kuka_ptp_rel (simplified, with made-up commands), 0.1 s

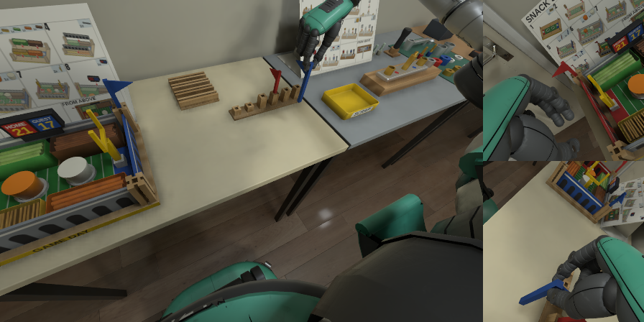R joints 97 68 -77 65 122 -100 -87, 488 -423 204, 0 0 -100, 0 100 0, 0, tips 21 40 125, 22 60 126, 7 43 74, -10 40 66, -22 39 60. L joints 94 104 -60 120 94 -78 19, 394 423 294, -1 -2 -100, -100 0 1, 22, tips 15 -28 124, 24 -65 126, 6 -65 126, -10 -40 66, -21 -39 59. Torso joints 224. Base. Head -26 48. Camera 125 -32 463, 49 -30 -82, -43 -90 6

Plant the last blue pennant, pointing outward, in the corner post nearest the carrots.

R: PTP_REL {A1 0.03, A2 0.58, A3 0.09, A4 0.89, A5 0.12, A6 0.14, A7 0.29}
L: PTP_REL {A1 0.17, A2 0.52, A3 0.02, A4 0.32, A5 0.29, A6 0.08, A7 -0.13}
L: GRIP(22.2)
SET_base({forward -1.2, left 0.6, turn_left 0.00})
